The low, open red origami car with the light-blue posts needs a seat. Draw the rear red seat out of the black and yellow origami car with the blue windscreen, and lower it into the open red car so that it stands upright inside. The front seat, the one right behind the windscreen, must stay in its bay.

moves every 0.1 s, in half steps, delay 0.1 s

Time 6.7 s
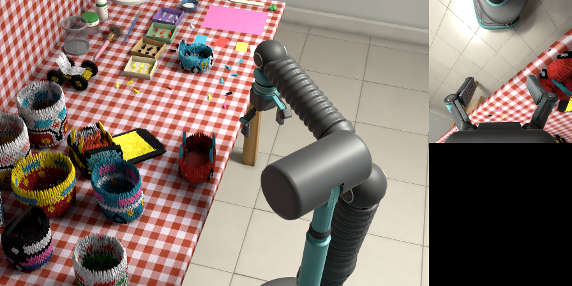C542 R542791593500600500413500450096e592763515

hold
R500494500
R500482500e500482500
R500464500e500464500
R500452500e500454500
R500448500e499456503
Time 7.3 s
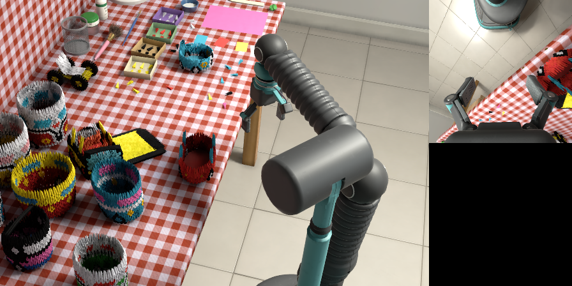C542 R542787593500600500413500450096e591759516

R500452500e498458501
R500460500e500458500
R500474500e502460496
hold
hold
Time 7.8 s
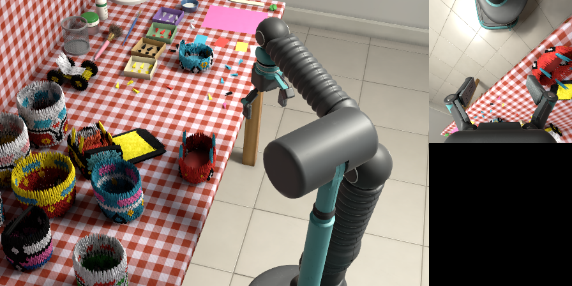C542 R542776593500600500413500450096e591748516

hold
hold
hold
R485496502498506501500
R469492502498514504500
R446492503496524505500
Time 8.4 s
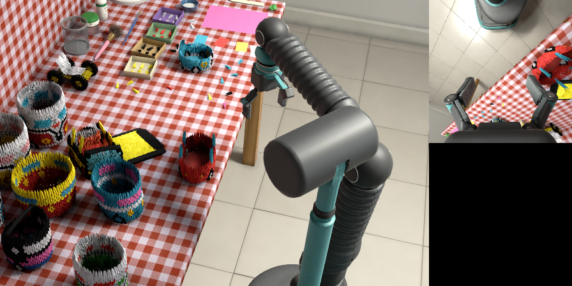C542 R541775593500600500413500451096e591747516

R433492504495530507490
R425494506493534508500
R424494505493536508474
R422498506492536507500
R422498506492534507473
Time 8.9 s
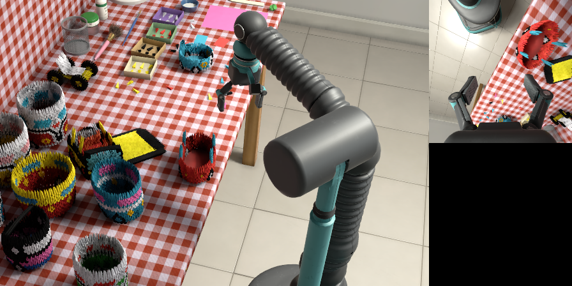C542 R524774594494600496403493477082e586746526

R422498506491534508500
R422498506491534508478
R422500506491534508500
R422500506490534506477
R423500503490534506500
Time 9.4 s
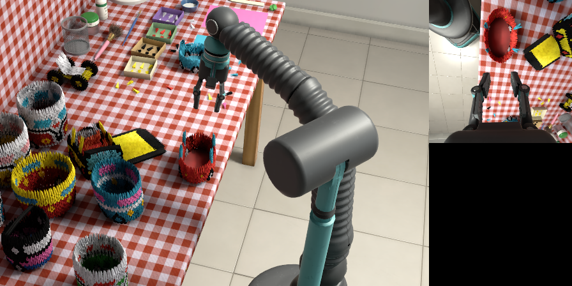C542 R503773595486599491401487509040e576747536

R423500503490534506482
R423500503489534504500
R421502504487534505500
R422502501487534505500
R424502500487534505500
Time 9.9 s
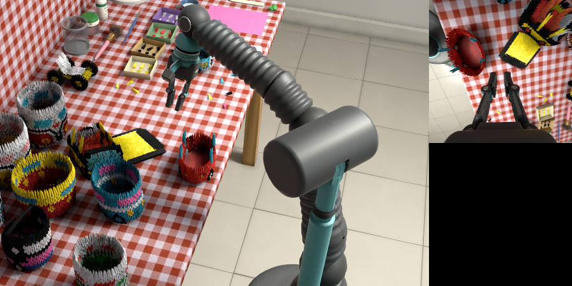C542 R482773596479597486410487541014e564750545

R422504501486534504500
R424502500486534504500
R422504497486532504500
R424504496486532504500
R424506493485532502500
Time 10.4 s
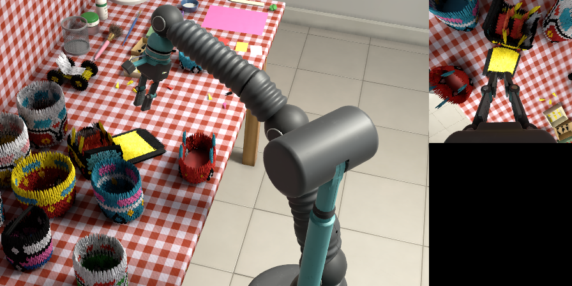C542 R462774595472594482427491568014e550755553

R430504492485530502500
R444506491488524503500
R461504493492516502500
R481500495497508502500
hold
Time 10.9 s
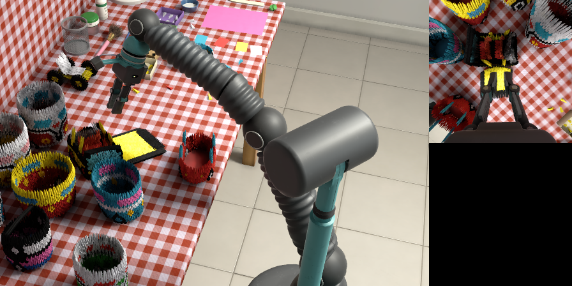C542 R445776593466592479445500584014e539761557

hold
hold
R486500487502500496500
R469502474505502493500
R448512463503502494500
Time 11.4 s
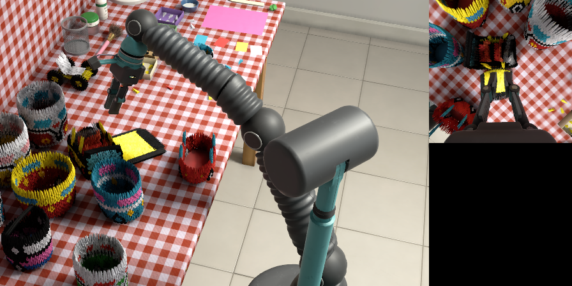C542 R444775592466592479447500585014e538762557

R441520458502502496500
R447540464501502497500
R463552475
R482552489
R494542494
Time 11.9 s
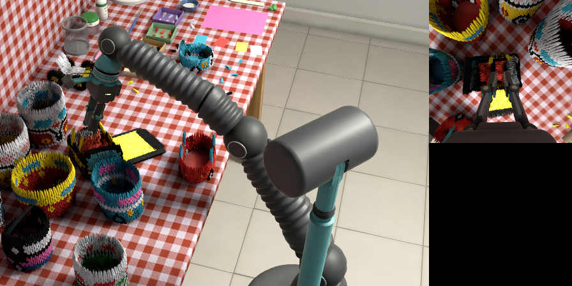C542 R431784583470594481448500585014e529766555

R500534500
R501528502
R501524502
R500522500
R500514500
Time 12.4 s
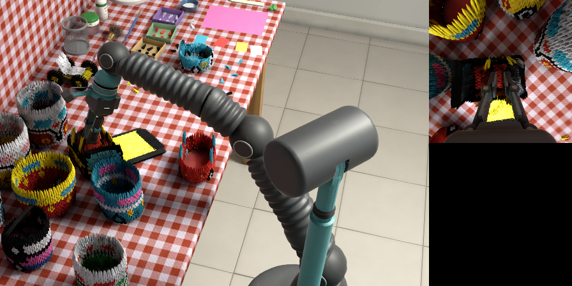C542 R430793582470593481448500585014e532763553

hold
hold
R502500499500502500493
hold
R500498500500500500500
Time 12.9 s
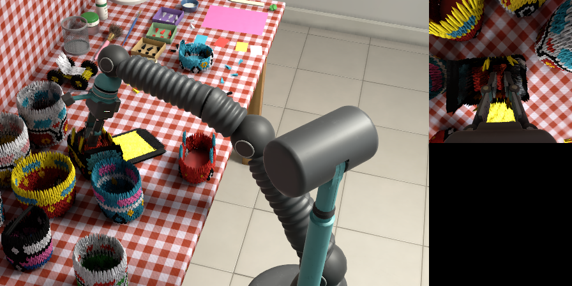C542 R430795582470593482449500586013e532763552

hold
hold
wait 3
R503482501500502500500
R504466500500504500500
R503458501500512500500
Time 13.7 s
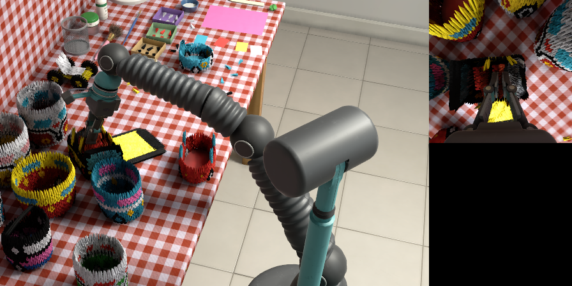C542 R430792582469593482449500586006e532763553

R501458502500520500500
R501448502500522500500
R501440502498520501500
R501430502499512503500
R505422501500504504500
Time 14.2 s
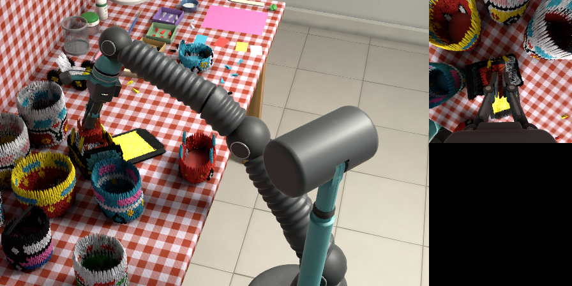C542 R430780582467593486463500593006e530765553

R527420498499504503500
R554422497498508501500
R570440494500512500500
R573472495501512497500
R574492492501512497500
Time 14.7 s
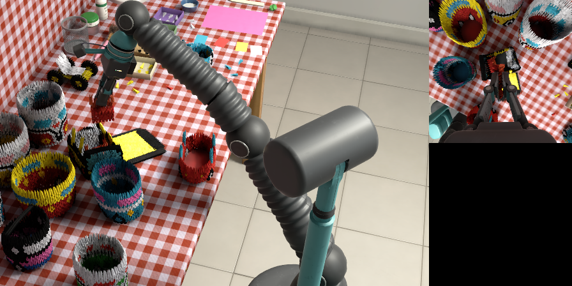C542 R442760582464593489471500596006e530765555

R584498493501516497500
R602498492501520497500
R611500492502524499500
R612502491502526499500
R612504491502524499500
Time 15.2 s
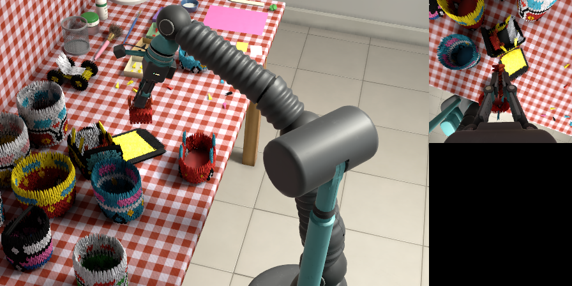C542 R467760580464593496488499599006e560750541

R613508492502524499500
R612512491502522499500
R608516491499518498500
R591518494499514498500
R567518496501510497500
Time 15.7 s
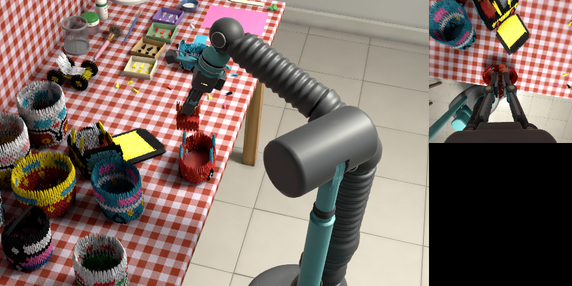C542 R496763578464593503508499600006e587747525

R537514497
hold
R503502501500500500500
R500500500
hold
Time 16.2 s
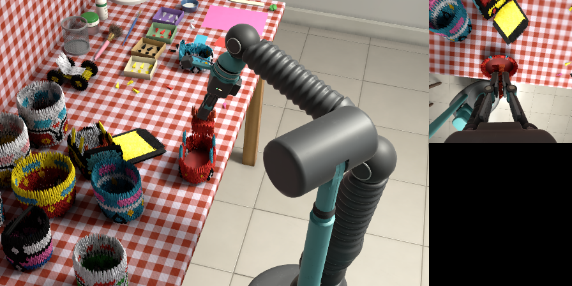C542 R503766578464593505511499599006e594747520

R493510500
R482526501
R479546500499498498500
R488566500
R497576499500498500500
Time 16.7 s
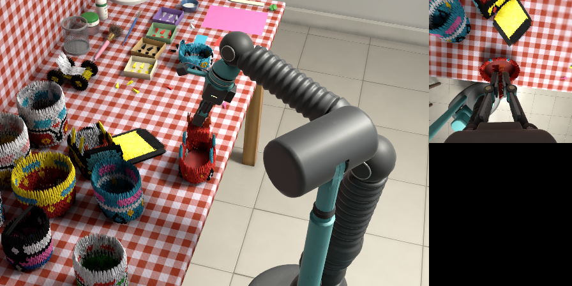C542 R500773578465594504510499599006e594747520

R500574500
R500564500
R500550500
R500536500
R500526500
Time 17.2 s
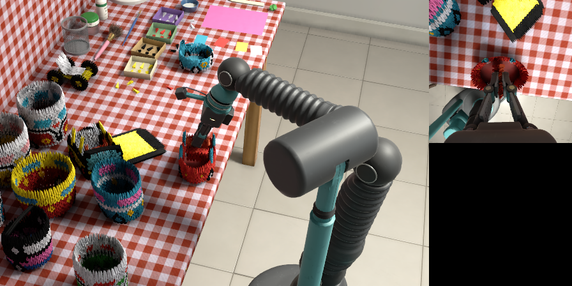C542 R500789578465594504509499600006e597748518

R502516499
hold
hold
R500500500500500500520
hold
hold
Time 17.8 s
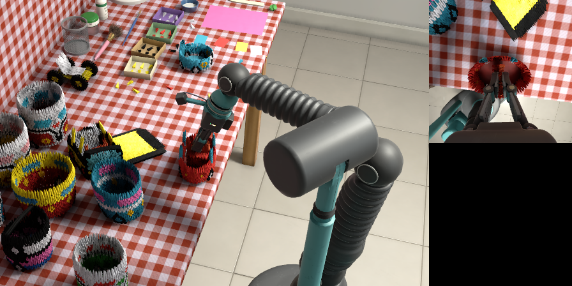C542 R500793578465594504509499600006e598748518

hold
hold
hold
hold
R500488500
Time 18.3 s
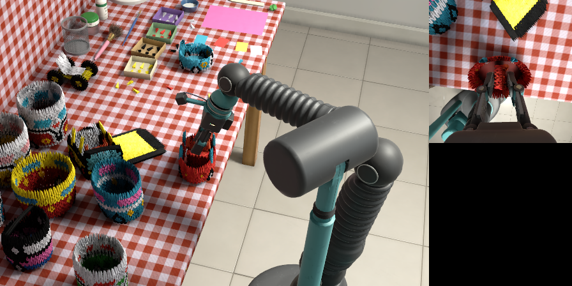C542 R500793578465594504509499600026e598748518

R500472500500500500511
R503452501
R507438500500500500524
R517426497
R529416495
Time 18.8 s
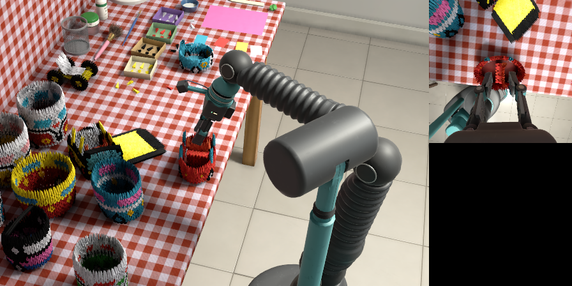C542 R501784578465594504509499600033e597748518

R536426495
R533450497
R521476497
R511492498
hold
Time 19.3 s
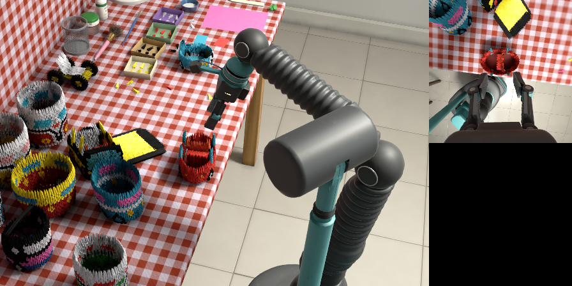C542 R508768576465593504509499600050e598748516

R500500500
hold
hold
hold
hold
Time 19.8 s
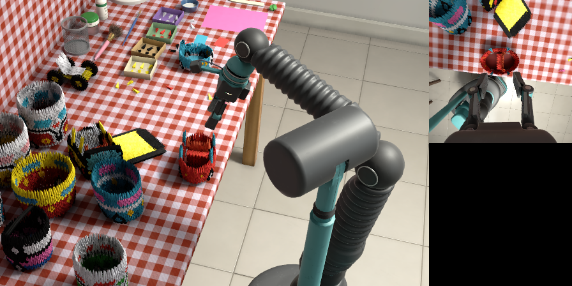C542 R509768576465594504509499600050e598748516

hold
hold
hold
hold
hold
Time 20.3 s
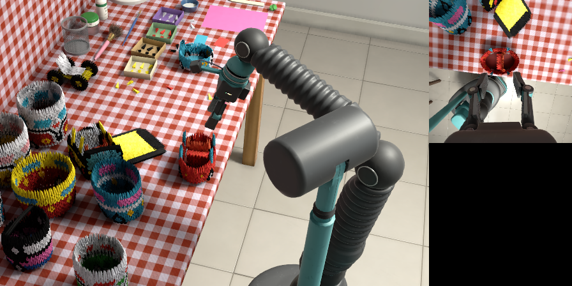C542 R509768576465594504509499600050e598748516

done
